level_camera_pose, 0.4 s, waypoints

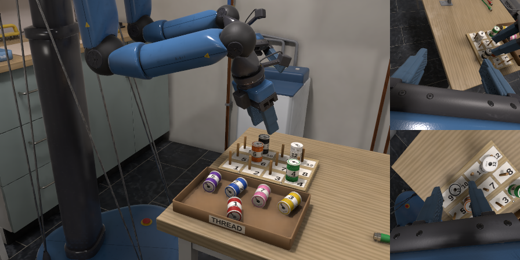R 167 332 797, 36 91 21, 47 2 -88, 47. L 205 249 992, 48 54 -69, -81 -3 -58, 94. Base. Camera 1226, 0 40 92, 100 0 0
R542583449536591521547502412047 L551562498548554431419497442094 B500500500

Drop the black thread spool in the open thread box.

R542583450531594514542500409047
